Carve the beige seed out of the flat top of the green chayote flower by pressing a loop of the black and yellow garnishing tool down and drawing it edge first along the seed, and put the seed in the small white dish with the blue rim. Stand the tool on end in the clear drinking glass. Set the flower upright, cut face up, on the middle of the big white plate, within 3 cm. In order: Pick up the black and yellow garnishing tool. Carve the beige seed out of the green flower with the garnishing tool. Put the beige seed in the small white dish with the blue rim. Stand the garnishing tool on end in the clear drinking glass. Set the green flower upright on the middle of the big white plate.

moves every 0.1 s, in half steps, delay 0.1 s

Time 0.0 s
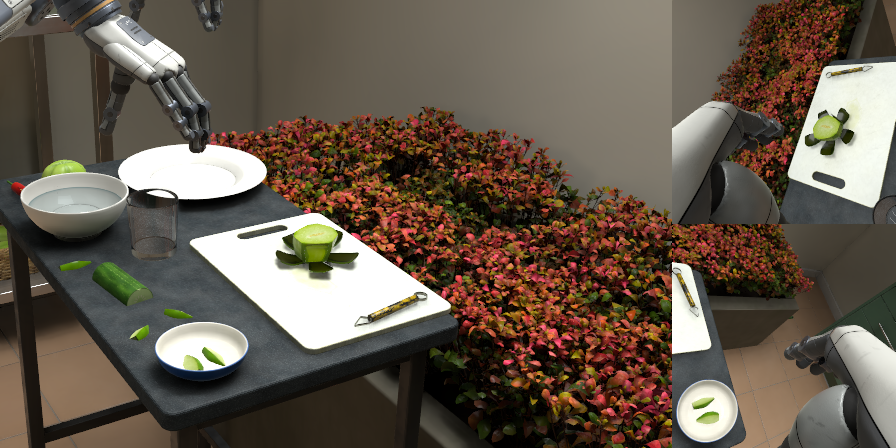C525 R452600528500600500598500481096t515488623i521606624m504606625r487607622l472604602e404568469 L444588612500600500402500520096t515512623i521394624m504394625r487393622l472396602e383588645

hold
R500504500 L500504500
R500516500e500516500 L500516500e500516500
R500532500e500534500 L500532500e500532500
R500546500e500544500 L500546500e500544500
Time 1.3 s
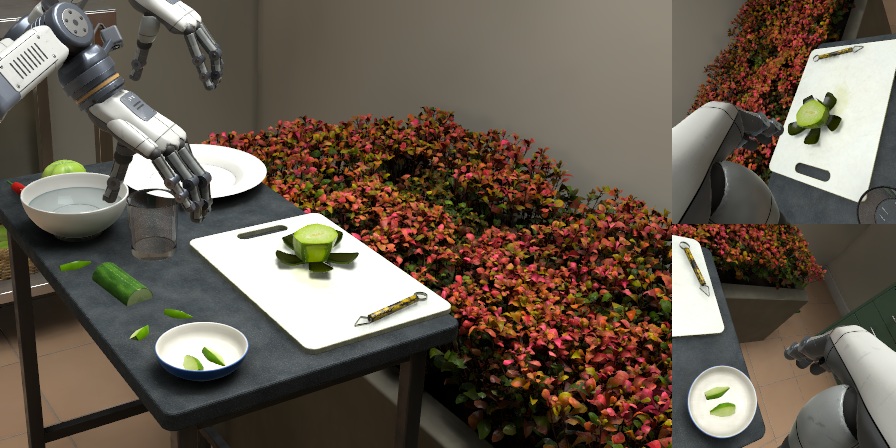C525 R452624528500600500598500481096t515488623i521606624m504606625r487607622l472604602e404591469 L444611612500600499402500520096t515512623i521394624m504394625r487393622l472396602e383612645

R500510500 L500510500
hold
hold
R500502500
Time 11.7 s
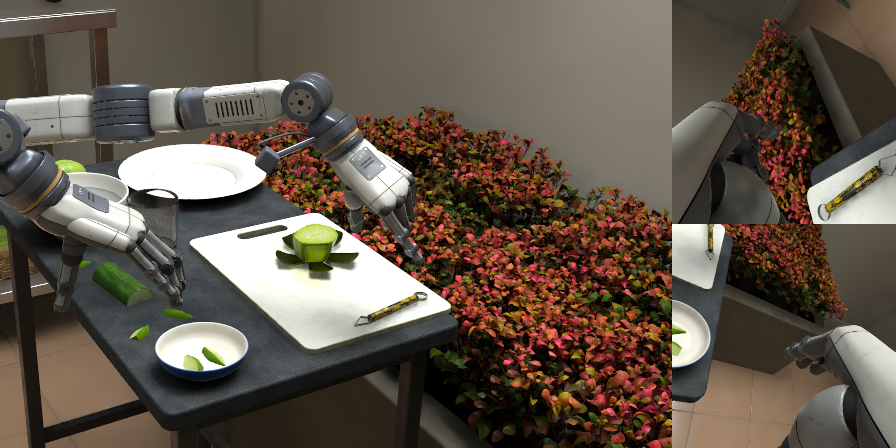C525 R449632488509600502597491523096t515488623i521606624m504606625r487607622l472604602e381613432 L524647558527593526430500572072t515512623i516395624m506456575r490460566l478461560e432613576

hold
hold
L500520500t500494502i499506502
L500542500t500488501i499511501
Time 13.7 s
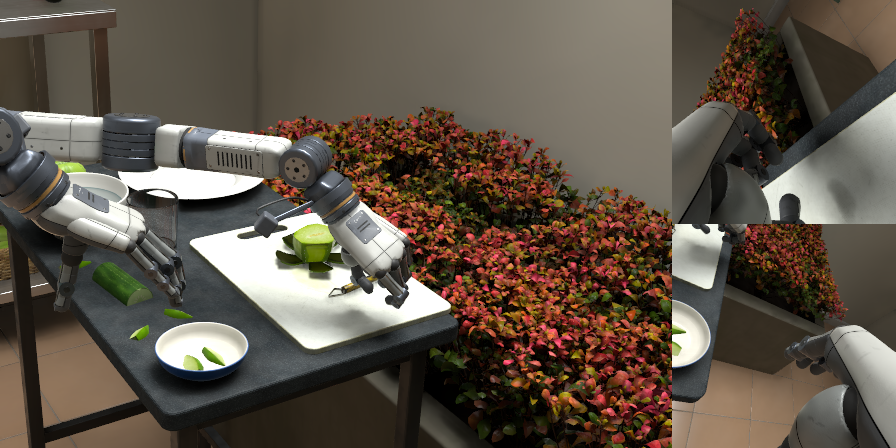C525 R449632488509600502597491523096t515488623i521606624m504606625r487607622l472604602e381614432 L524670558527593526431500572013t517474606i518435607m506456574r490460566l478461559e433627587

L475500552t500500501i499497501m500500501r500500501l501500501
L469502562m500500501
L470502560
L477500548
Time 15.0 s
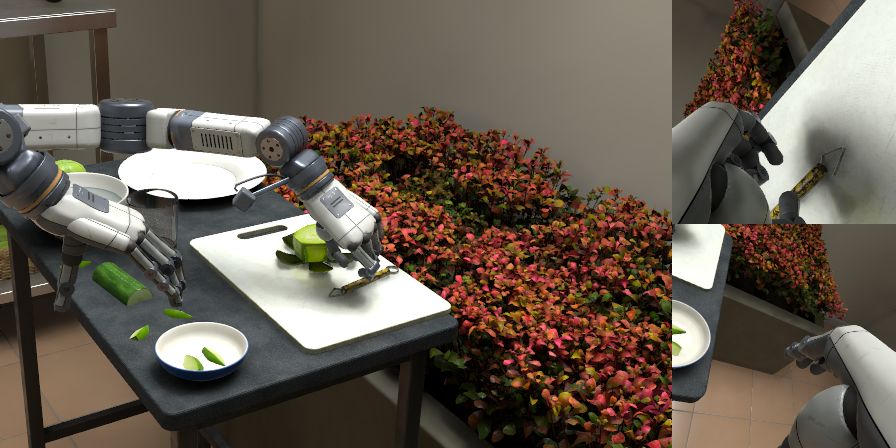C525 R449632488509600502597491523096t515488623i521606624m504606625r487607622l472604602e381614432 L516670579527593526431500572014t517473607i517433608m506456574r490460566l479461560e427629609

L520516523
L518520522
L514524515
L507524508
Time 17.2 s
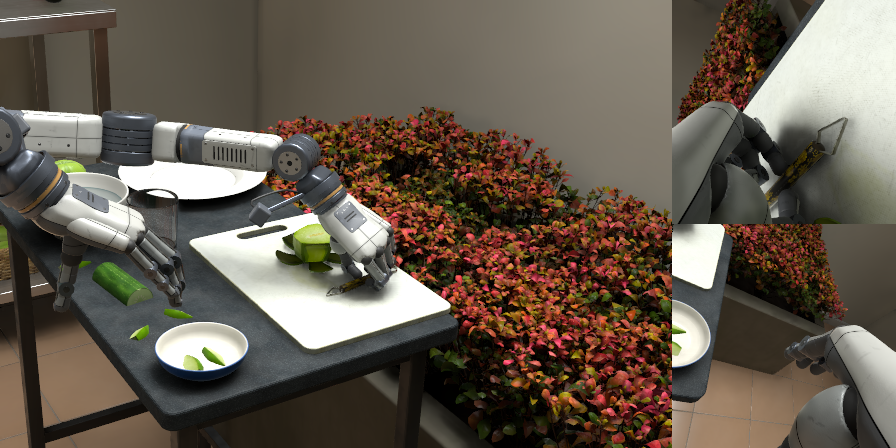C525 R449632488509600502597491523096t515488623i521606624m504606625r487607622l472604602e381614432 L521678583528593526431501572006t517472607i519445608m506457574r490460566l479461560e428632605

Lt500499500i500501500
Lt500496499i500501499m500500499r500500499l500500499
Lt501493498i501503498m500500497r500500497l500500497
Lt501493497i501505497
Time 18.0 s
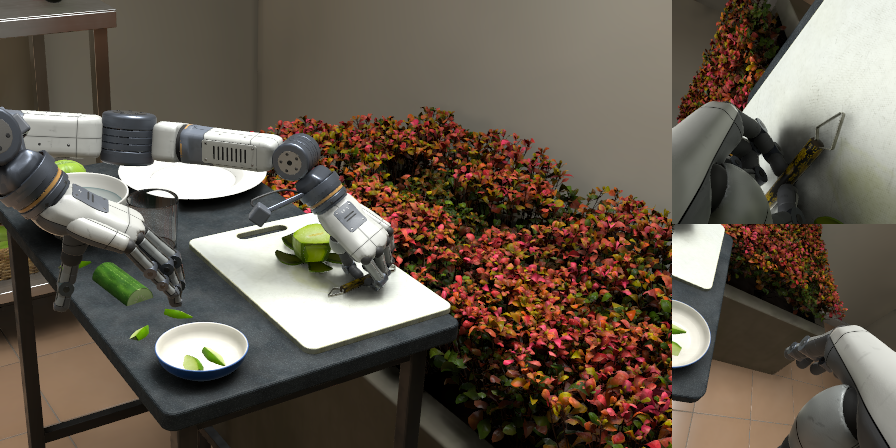C525 R449632488509600502597491523096t515488623i521606624m504606625r487607622l472604602e381614432 L520678584528593526431501572002t518467607i519445608m506456569r490460561l479461555e428632605

Lm500500497r500500497l500500498
hold
L498500501m500500497r500499497l500500498
L498486501
L497464499500496500500t499499498m500499497l500499498e501474509
L490440494500490500500t499501499i500504498r499499499l500499499e492466518
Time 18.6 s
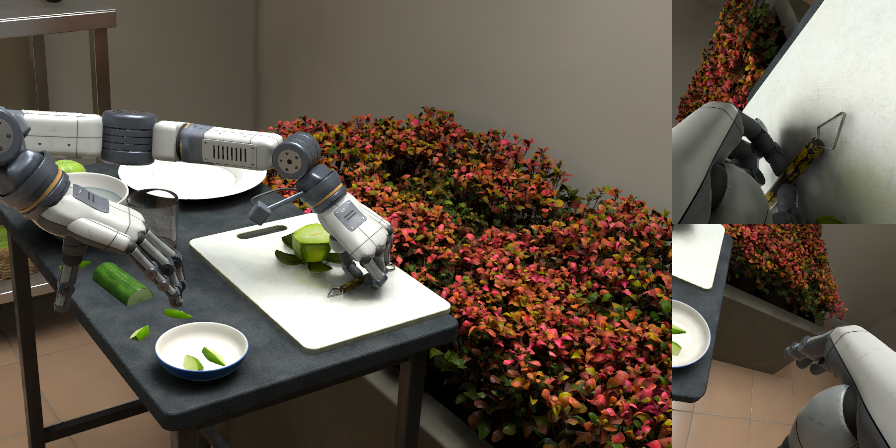C525 R449632488509600502597491523096t515488623i521606624m504606625r487607622l472604602e381614432 L520676584527593526430500572002t518467607i519445608m506456564r490459558l479460553e428630606

L472444489500478500500m500499500r499498500l500499500e490474529
L455470478500462500500m500500502r500499501l500499501e482488536
L442490472500452500500m500500503e487496526
L431494466499444498500t500498499r500500501
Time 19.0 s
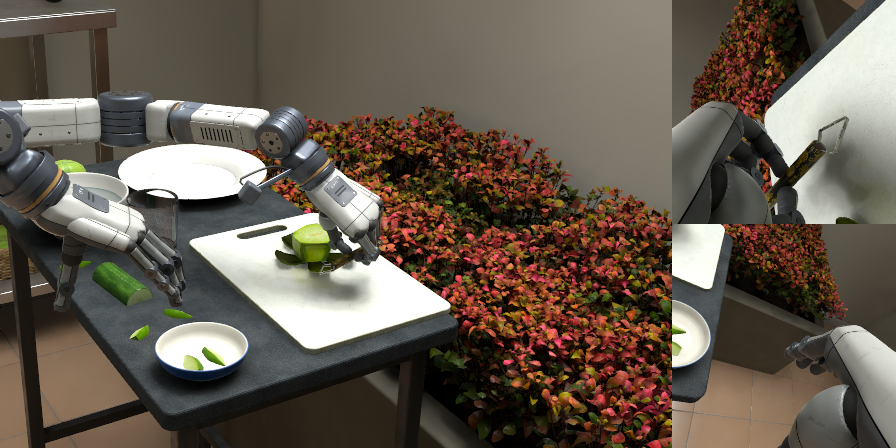C525 R449632488509600502597491523096t515488623i521606624m504606625r487607622l472604602e381614432 L512667580521593532417499556004t517469606i519446608m506456564r490458558l478459552e425627613

L425496463499438498500i501504498m501500500
L422500462499434498500t500497498i501505497m500500498r500499499l500500499
L422498462497436499500t500497498r500499498
L423500464498436501500t500496498i501506496
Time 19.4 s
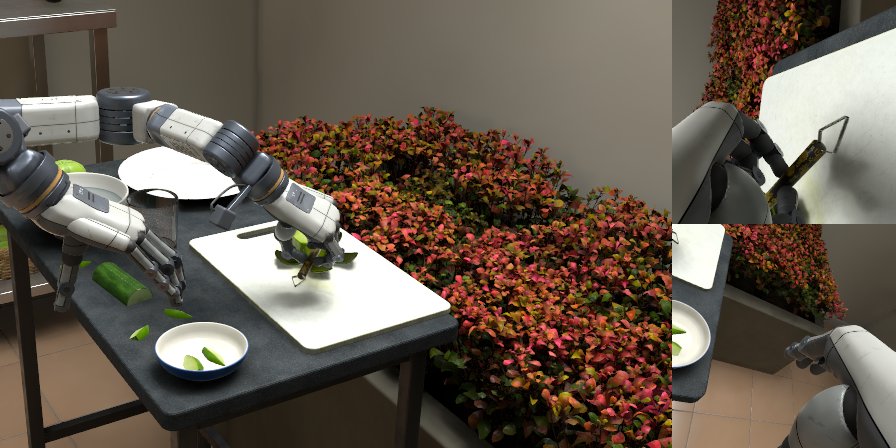C525 R449632488509600502597491523096t515488623i521606624m504606625r487607622l472604602e381613432 L495666573506593537401501513003t517468606i519446608m507456564r490457558l478459552e426626610

L422500462498436501500l500499499e524496446
L423502464499438503500t500497498m500499499e523486445
L427504467499440503500r500500499e520480447
L439518471499450503500e516484456
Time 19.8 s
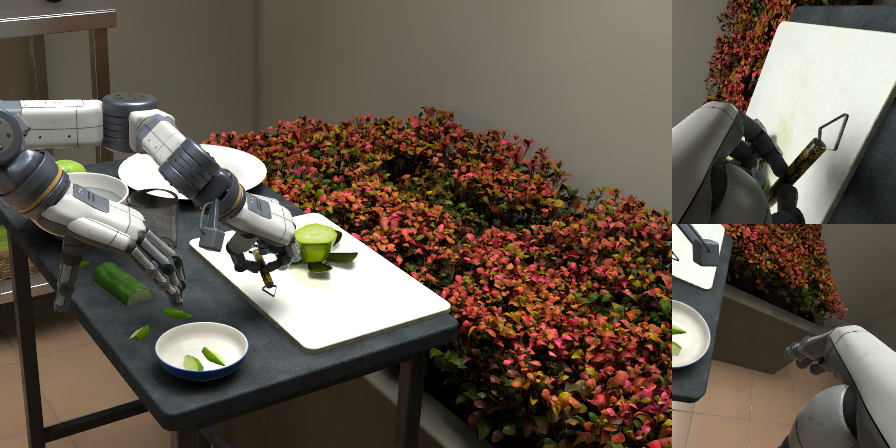C525 R449632488509600502597491523096t515488623i521606624m504606625r487607622l472604602e381614432 L478666566488593535406501467003t518467607i519445608m506455563r490457556l478458551e430624600

L456532480501464502500e511486468
Re497498499 L476540491501480502500e505490481
L492538495t499499498i501505497e502494492
Re503504501 L499524498t499500498e498496497
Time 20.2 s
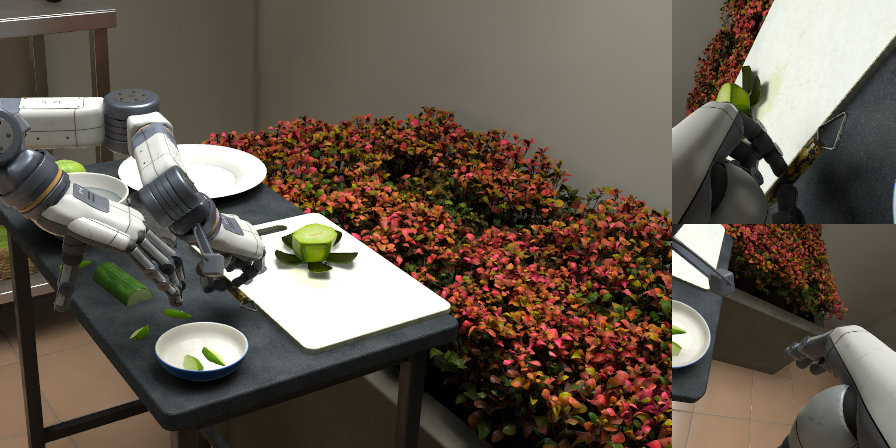C525 R449632488509600502597491523096t515488623i521606624m504606625r487607622l472604602e381613432 L470673562481593532416501446003t518467607i519445608m506455563r490457556l478458551e432622595

Lt499501499i501504498m500501501r500500501
Lm500501502r500501502l501501501
Lm500501503l501501502
L500502500r500501502l501501502
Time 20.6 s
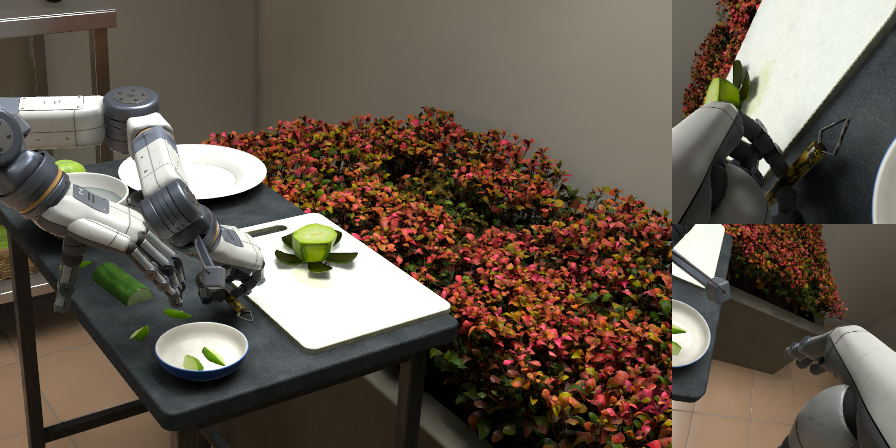C525 R449632488509600502597491523096t515488623i521606624m504606625r487607622l472604602e381614432 L470675562480593532416500446004t517469606i519446607m506456564r490458557l478458552e432622595

L500508500
Re500502500 L500516500e500498500
L500518500e501496497
L500516500e501496495
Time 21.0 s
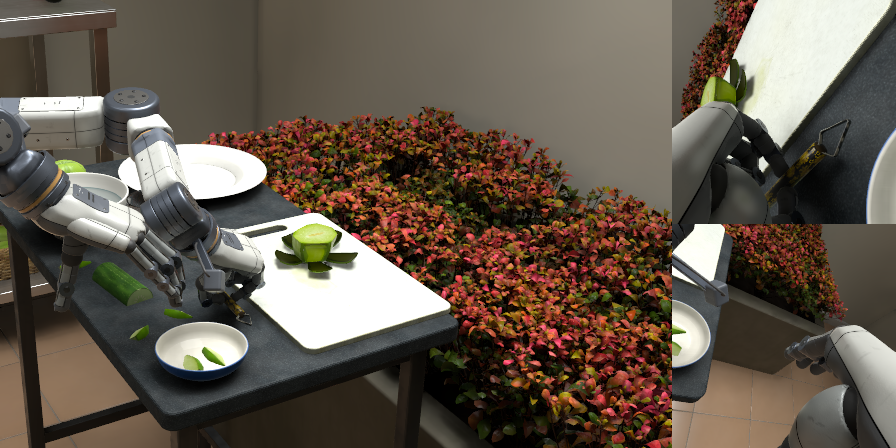C525 R449632488509600502597491523096t515488623i521606624m504606625r487607622l472604602e381614432 L470677562480593532416500446004t517469606i519446607m506456566r490458559l479459553e432622595

L500514500e501494495
L500510500e501496497
Le501496497
hold
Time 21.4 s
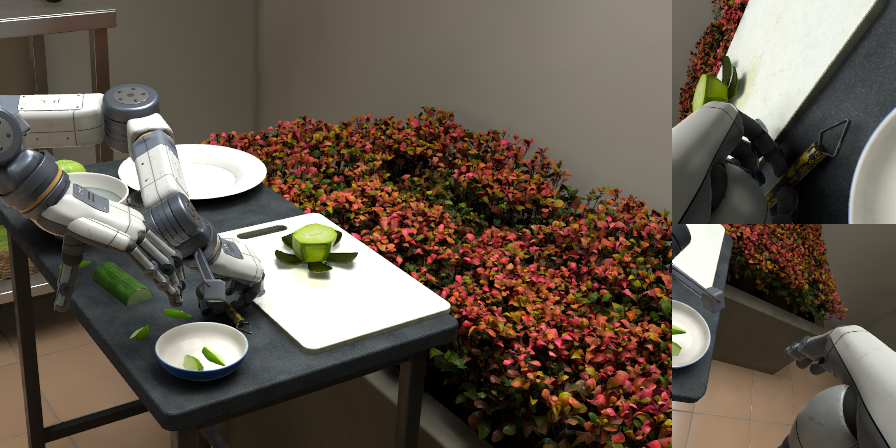C525 R449632488509600502597491523096t515488623i521606624m504606625r487607622l472604602e381613432 L470680562480593532416500446004t517469606i519446607m506456566r490458559l479459553e432621594

hold
Li500502499m500500501l500500501
Li500501500l500500501
Lt500501500i500499500m500500499l500500499
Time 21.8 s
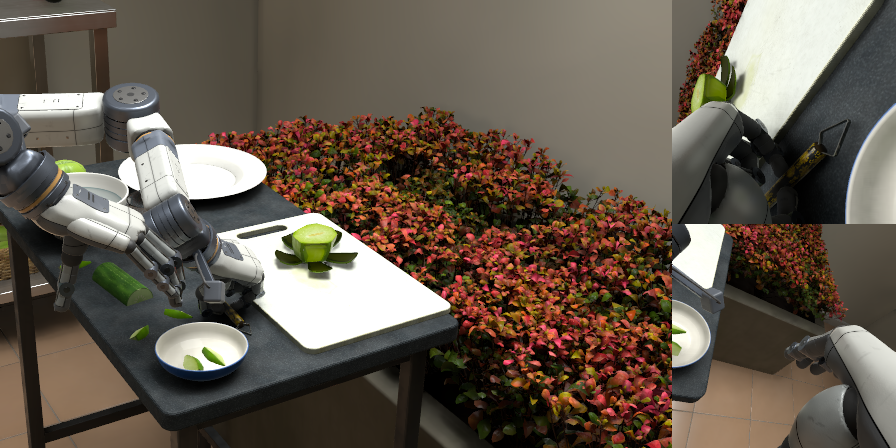C525 R449632488509600502597491523096t515488623i521606624m504606625r487607622l472604602e381613432 L470680562480593532416500446004t517469606i519446608m506456566r490458559l478459554e432621594

Lt500504501i500497500m500500499l500500499
Lt500506500i500495499
Lt500507500i499488500m500501504r500501503l501501502
Lt500501499i498491500m500500506r500501505l501501504
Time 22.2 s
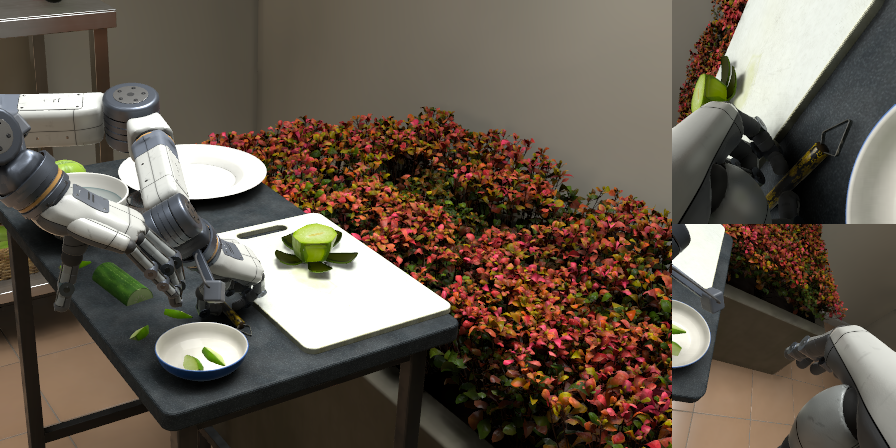C525 R449632488509600502597491523096t515488623i521606624m504606625r487607622l472604602e381613432 L470680562480593532416500446012t517475607i519440607m506456566r490459559l478459553e432620594

Lt501497500m500500506l500501503
Lt500496500i499498500m500500505r500500504l500500503
Ll500500502
Lt500499500i500499500
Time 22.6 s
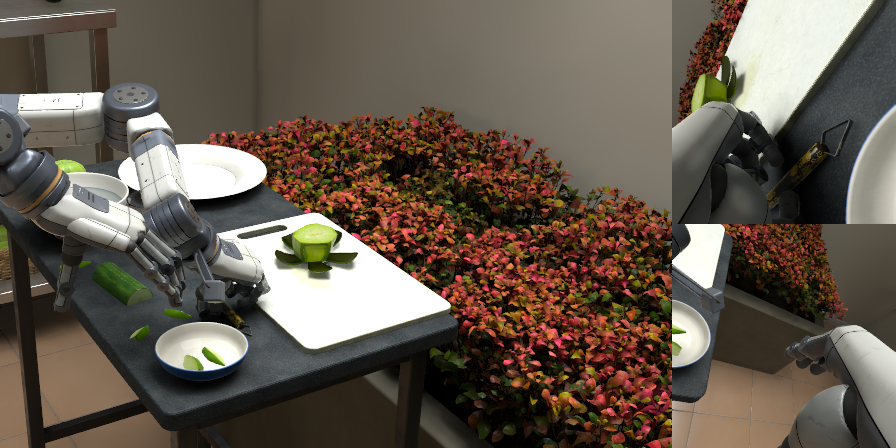C525 R449632488509600502597491523096t515488623i521606624m504606625r487607622l472604602e381613432 L470680562480593532416500446012t517472606i517434607m506457573r490459565l479460558e432620594

Lm500500501r500500501l500500502
hold
L500494500i500499501
L500486500l501501501e498484501
L500476500e497468499
L500468500i500501500e496462498
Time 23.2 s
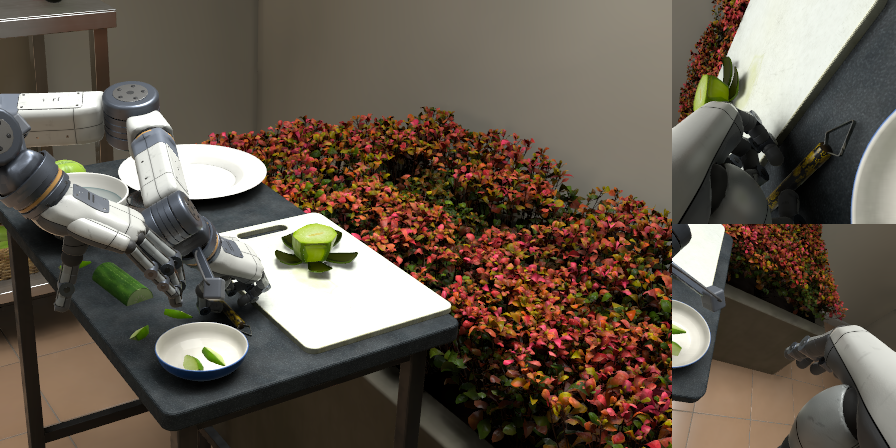C525 R449632488509600502597491523096t515488623i521606624m504606625r487607622l472604602e381614432 L470678562480593532416500446012t517472606i517433608m506457574r490459566l479461560e432617594

L500462500e495456496
L500462500e494458497
L500468500e495470499
L500476500e496480498
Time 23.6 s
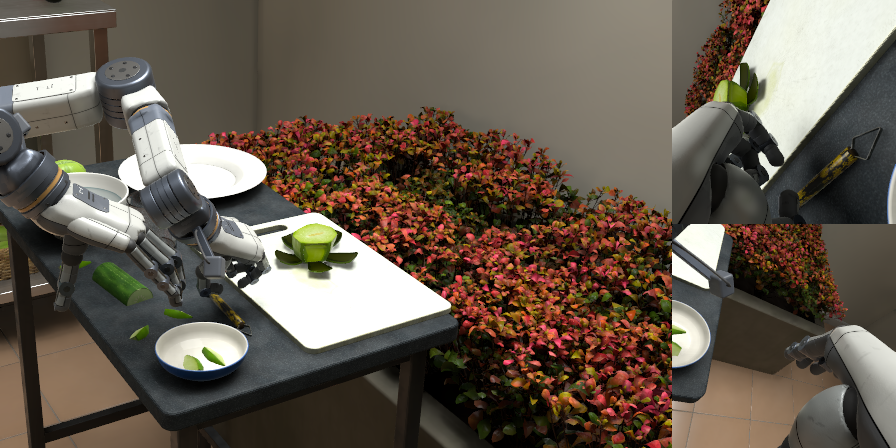C525 R449632488509600502597491523096t515488623i521606624m504606625r487607622l472604602e381614432 L470671562480593532416500446012t517472607i517434608m506457574r490459566l479461560e431610594

L500486500e497488499
Le499494498
hold
hold
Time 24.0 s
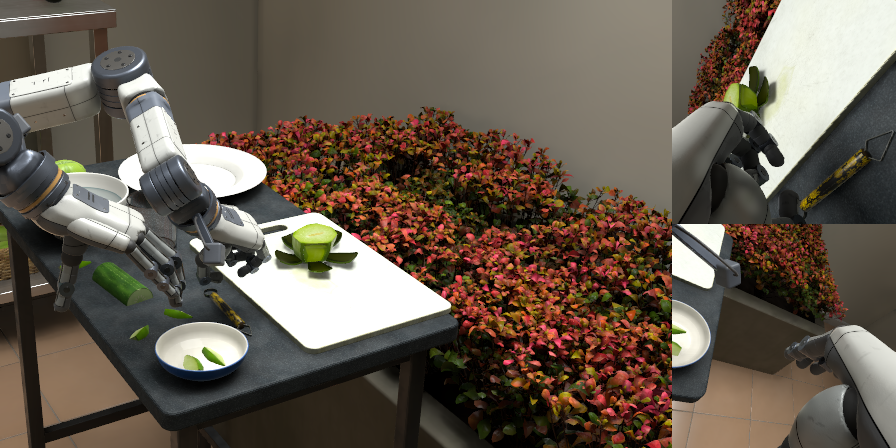C525 R449632488509600502597491523096t515488623i521606624m504606625r487607622l472604602e381614432 L470667562480593532416500446012t517472607i517434608m506457574r490459566l479461560e430607593

Rm500499500
Ri498500500m500485500r500492501l500499501
Ri496500500m500453485r500462496l502480507
Ri495500500m501444465r502437471l505448499
Ri496500500m502456453r502445450l507437472
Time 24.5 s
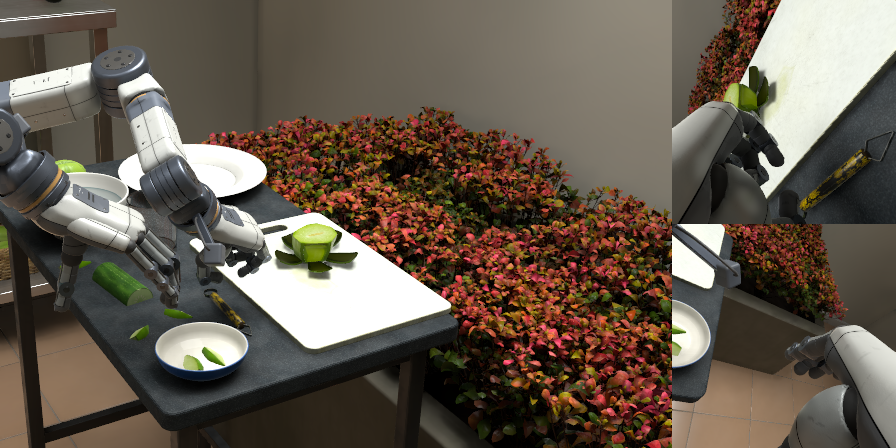C525 R449632488509600502597491523087t515488623i518605624m504574619r487583622l473593607e381614432 L470667562480593532416500446012t517472607i517434608m506457574r490459566l479461560e430607593

Rm502481463r502471451l505457452
Rr501494471
Rl500500481
Rr501501497
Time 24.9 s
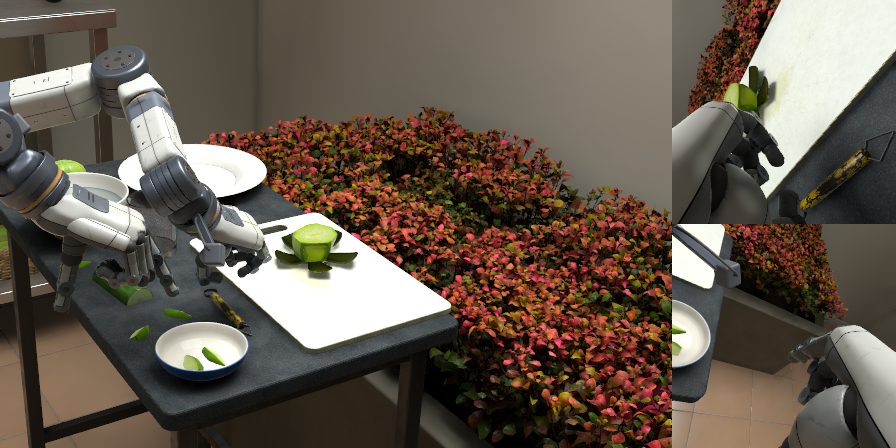C525 R449632488509600502597491523072t515488623i515605624m506544575r490539568l478539563e381614432 L470667562480593532416500446012t517472607i517434608m506457574r490459566l479461560e430607593

Rl501500498 Lt500501501i500499502m500500501
Rr500501499 Lt501507509i499491511m499499512
Lt501521517i500476517m498485535
Rl500500499 Lt498533516i503466513m499463547
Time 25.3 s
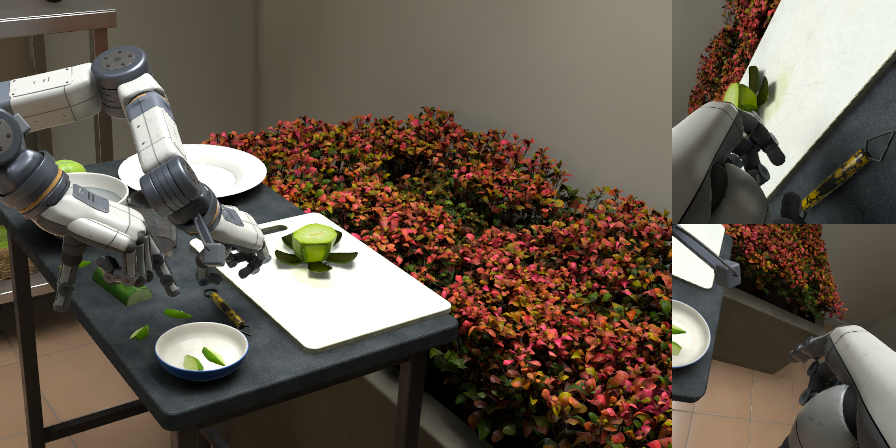C525 R449632488509600502597491523072t515488623i515605624m506543575r490541566l479539560e381614432 L470667562480593532416500446025t518479616i516424620m506456588r490459566l479461560e430607593

Lt499530508i506472505m501442538
Lt498520500i506487500m502451517
Lt498510498i504494499m501471503
Lm500489499
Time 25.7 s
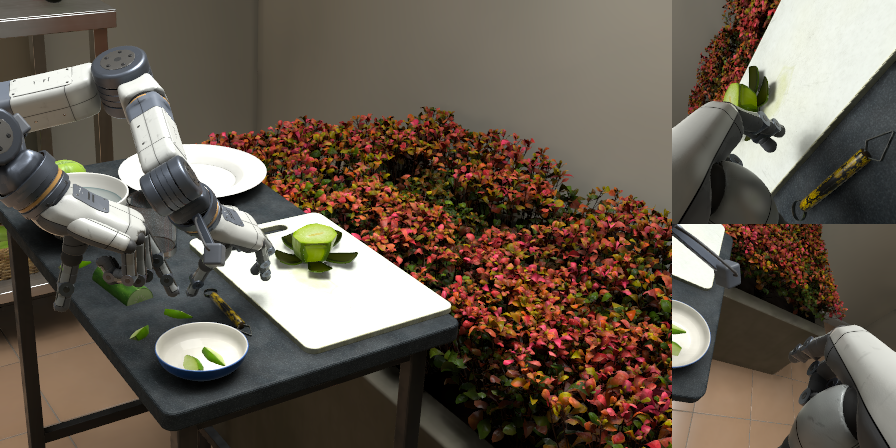C525 R449632488509600502597491523072t515488623i515605624m506543575r490541566l479539560e381614432 L470667562480593532416500446096t516510624i523396625m506398626r490459566l479461560e430607593

hold
hold
R504508523499498503500t500511501i500484500 L500476500t500494502i500506502m500505500e494474497
R511516549499494503500t500512501i500483499 L501448502t500496501i500504501m500504500e487456501
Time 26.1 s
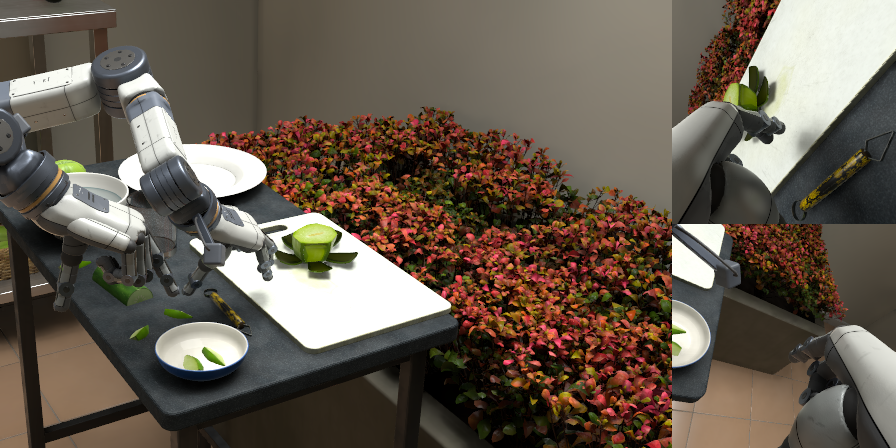C525 R449633490508600502597492524068t515490624i515602625m506543575r490541566l479539560e383613433 L469666562480593532416500446096t515512623i523395625m506395625r490459566l479461560e429605593

R515526577499490503500t500513501i500485496 L504424511494500497500m500503500e480456521
R518532594499490503500t500510497i501486483 L507416528484502493500e472464551
R522536608499488503500t500511491i501489485 L519432559469506486500e457482600
R522538612498488501500t501513483i501490488 L528460583456508480500e442512634
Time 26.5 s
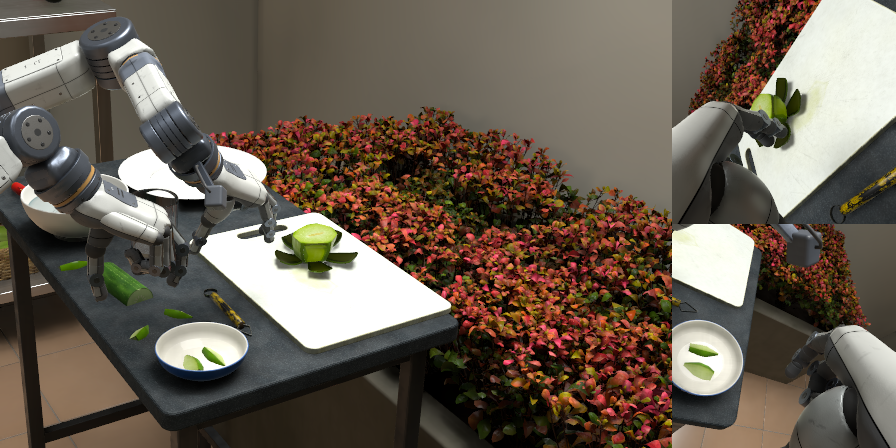C525 R452638507506600502595494530042t515504623i516580615m506543575r490541566l479539560e392613440 L471651566485596523415499448095t515508624i523398625m506398625r490459566l479461560e426598598

R523538614498488501500t501509485i501491497 L532484593449510477500e431544639
R522536612499486503500t500511490i500494499 L532492593448510475500
R523538614499486503500t500510496i500495500 L531496596446508476500
R522538612499488503500t501509499 L533496595446508476500
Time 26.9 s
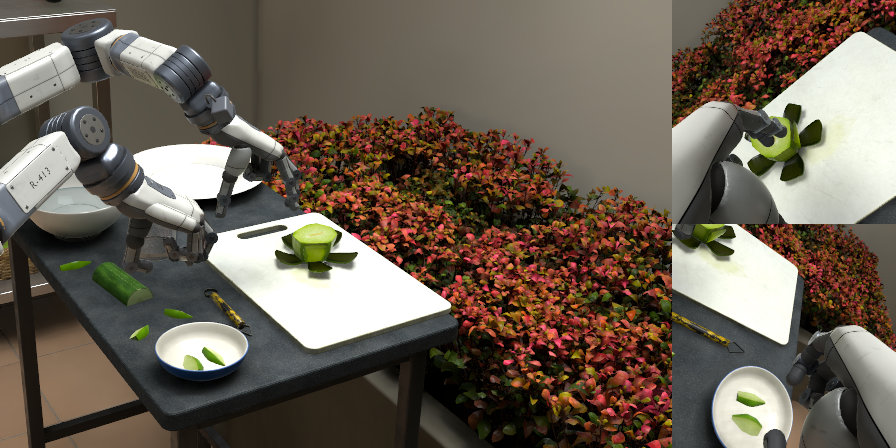C525 R458648535503600501591497541022t516520607i517570608m506543575r490541566l479539560e408615462 L480647587505598480410495456095t515508624i523398625m506398625r490459566l479461560e406609632

R523538610499488503500t500502499i501493498m500500498r500500499l500500499e534506596 L532498593449508477500
R523538610500486500500t500498500i500497500m500500499r500499500l501500500 L532500593448508475500
R521542602500488500500t500501500e515508589 L532500590448510475500
R519548587501490502500t501503500m500500501r500500501e507504579 L531500584450510478500
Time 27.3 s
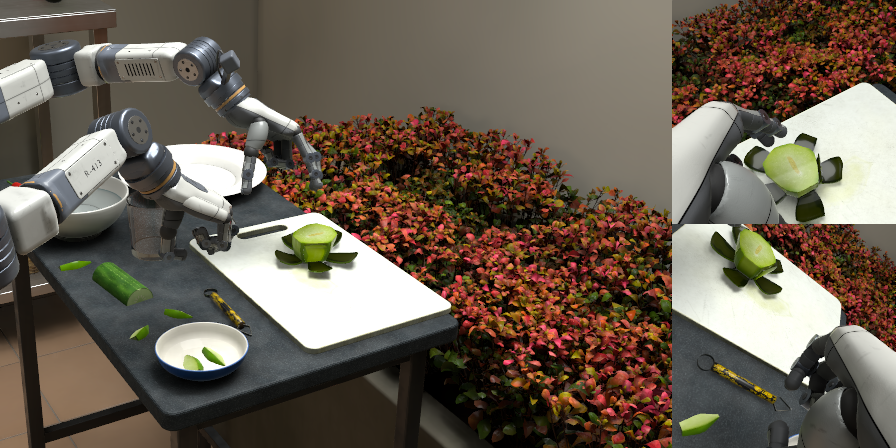C525 R462657558501600500587500549017t516522606i517566607m506543574r490540566l479539559e414617483 L487646605518580443407496464095t515508624i523398625m506398625r490459566l479461560e391619643

R513552557t501504500e504510558 L530514570456508480500
R507552524500498500500t500506498i501494497m500500499r500501499l500500499 L528532546464506482500
R504550507t500501500i500501500m500500501r500500499l499500500 L525542527472504484500
R502542503m500500501 L518550503485500490500
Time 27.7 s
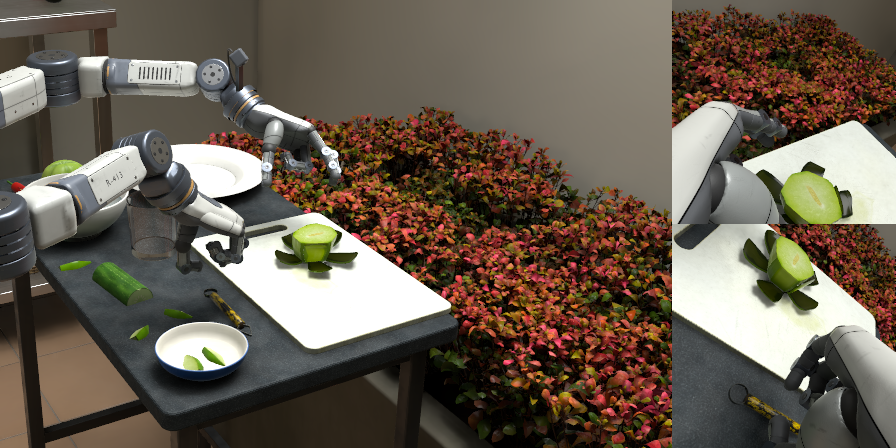C525 R464668567500600500585501552010t517528605i518564606m506543573r490540566l479539559e415621491 L494650617525558423405499468095t515508624i523398625m506398625r490459566l479461560e392623643

R500534500i499503502m500500501r500500501l500500501 L511556484
R499518498 L507546477
L504530484500502500500
L500512493
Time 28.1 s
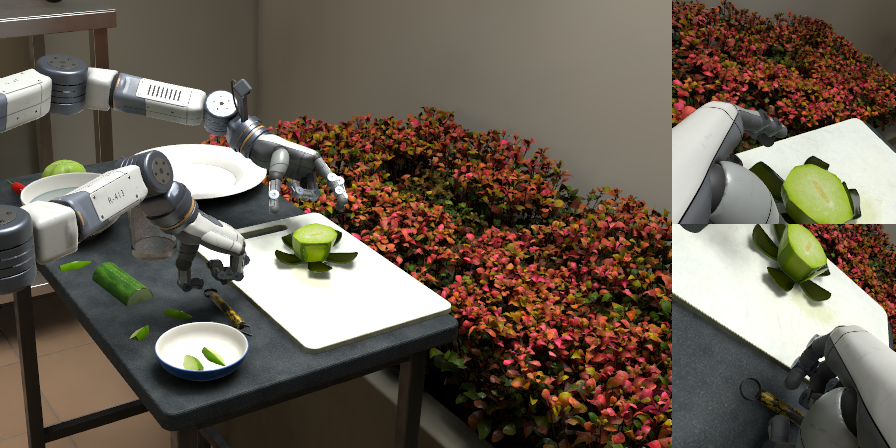C525 R464672567500600500585500552013t517527606i517567608m506543575r490540566l479539560e415623491 L496659614527556422405500468095t515508624i523398625m506398625r490459566l479461560e394624642

L499504498500500500500
L499500498
hold
hold
